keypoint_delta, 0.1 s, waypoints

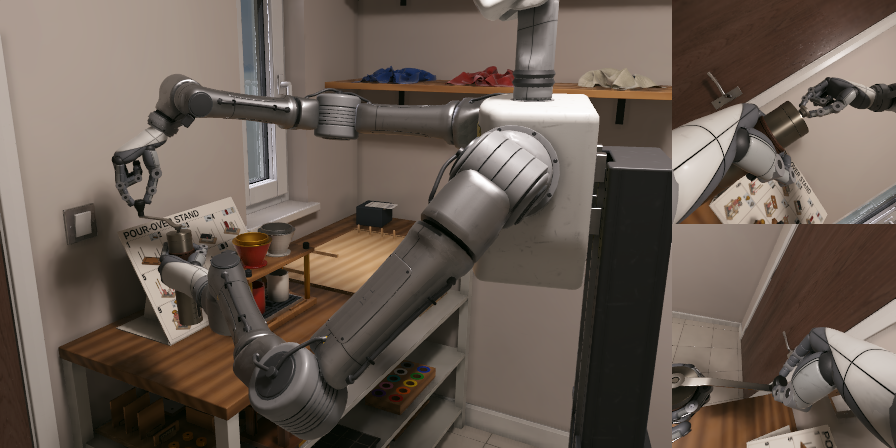R -409 310 1295, 2 100 0, -93 2 -38, 6, tips 16 36 133, 17 68 135, 7 48 68, -11 47 60. L -307 403 1263, -3 -17 99, 100 8 4, 0, tips 18 -41 121, 22 -45 100, 6 -33 92, -9 -28 81. Base. Camera 1564, 0 27 96, 100 1 0

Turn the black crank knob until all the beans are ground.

R594496545494500497505500502t501517494i502485495m500499502r500499500 L503497499496502500497501500t510454475i498497457m499490464r501484470 B500501500
